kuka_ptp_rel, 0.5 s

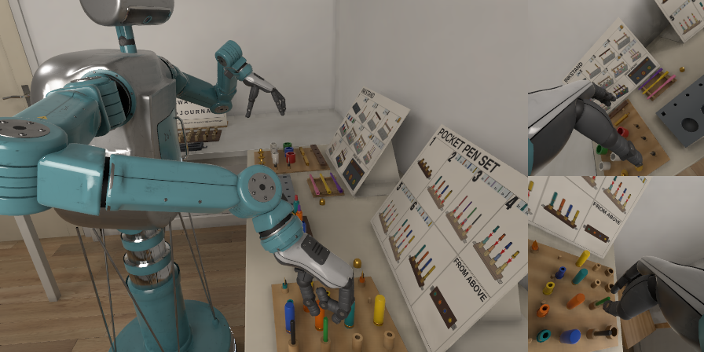R joints 102 87 -112 107 -131 52 -113, 468 -515 85, 0 0 -100, 87 -49 0, 8, tips 15 30 124, 15 64 125, 7 43 74. L joints 52 48 -24 143 53 -115 56, 409 238 225, 0 0 -100, -100 0 0, 96, tips 15 12 123, 21 -106 124, 4 -106 125. Torso joints 286. Base. Camera 388 -909 492, 0 92 -40, 100 -3 -7

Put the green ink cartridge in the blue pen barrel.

R: PTP_REL {A1 -1.80, A2 -0.97, A3 -0.90, A4 -1.04, A5 -1.88, A6 -2.06, A7 2.21}
R: GRIP(0.2)
R: SET_thumb({thumb_x -0.8, thumb_y 5.9, thumb_z 0.0})
R: SET_index({index_x 0.1, index_y -7.8, index_z -0.1})
